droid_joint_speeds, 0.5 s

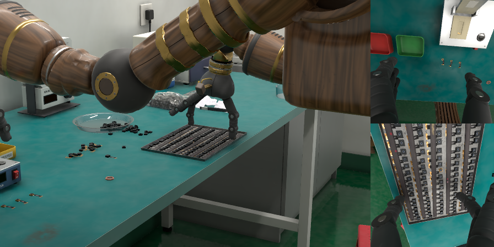R joints 10 27 99 27 -99 4, 529 -386 39, 16 1 -99, 99 1 16, 103, tips 0 -66 146, 23 103 129, 0 55 147, -23 103 129. L joints 50 0 59 0 -109 90, 699 236 137, 0 0 -100, 0 -100 0, 126, tips 0 76 145, 23 -74 147, 0 -74 147, -23 -74 147. Torso joints 733. Camera -157 994 485, 46 -84 -28, -88 -48 0

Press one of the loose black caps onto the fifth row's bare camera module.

[0.08, -0.04, -0.07, -0.04, -0.02, -0.03, 0.24, 0.000, 0.007, -0.001, 0.000, 0.000, 0.000, 0.000, 0.000, 0.000, 0.000, 0.000, 0.000, 0.00, 0.00, 0.00, 0.00, 0.00, 0.00, 0.00, 0.000, 0.000, 0.000, 0.000, 0.000, 0.000, 0.000, 0.000, 0.000, 0.000, 0.000, 0.000, 0.000]
